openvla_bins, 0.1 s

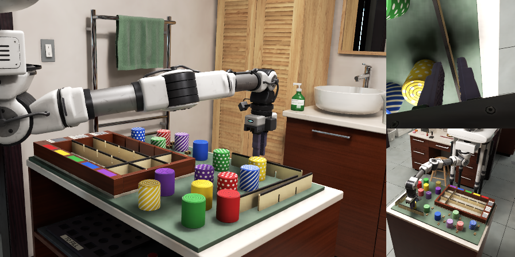R 204 74 1214, -3 97 22, 67 -15 73, 19. Base. Camera 405, 3 -98 -22

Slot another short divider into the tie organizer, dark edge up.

128 136 130 128 128 128 45 128 128 128
